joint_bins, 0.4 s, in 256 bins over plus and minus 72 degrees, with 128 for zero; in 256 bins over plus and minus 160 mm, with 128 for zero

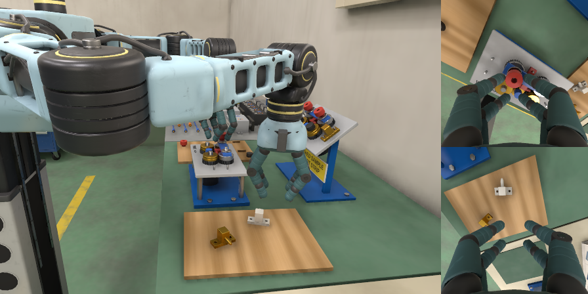R joints 81 59 -78 97 86 -94 59, 496 -290 136, 1 1 -100, 94 -35 0, 31, tips 19 -23 131, 19 24 131, -19 23 131, -19 -23 131. L joints 90 22 -89 100 90 -91 -161, 431 21 140, 0 0 -100, 52 -85 0, 28, tips 18 22 131, 19 -23 131, -19 -15 129, -19 15 129. Torso joints 727. Base. Camera 308 -759 392, 16 93 -34, 99 -16 3

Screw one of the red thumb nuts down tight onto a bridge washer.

128 128 128 128 128 128 128 70 128 128 128 128 128 128 128 128 128 128 128 128 127 125 129 123 127 127 179 76 128 130 128 128 126 129 128 124 129 128 132 129 128 128 128 128
